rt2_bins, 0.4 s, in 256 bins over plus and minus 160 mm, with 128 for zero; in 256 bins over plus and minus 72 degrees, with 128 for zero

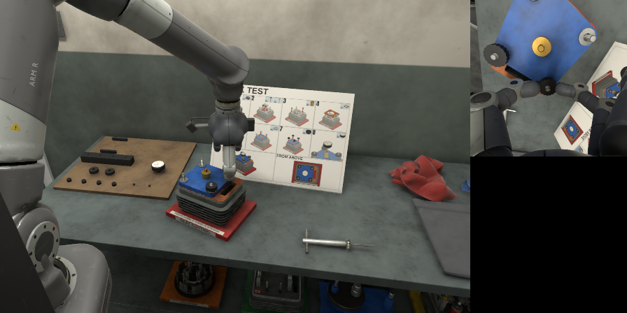R 414 -372 126, 0 0 -100, 99 -11 0, 23, tips 0 -25 157, 30 116 164, 0 21 159, -30 116 164. Base. Camera -328 -270 622, 85 -14 -52, -16 -99 0

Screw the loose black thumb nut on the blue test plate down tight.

0 128 128 128 128 128 91 244 128 129 128 128 120 133 128 127 127 128 120 133 128 128 128
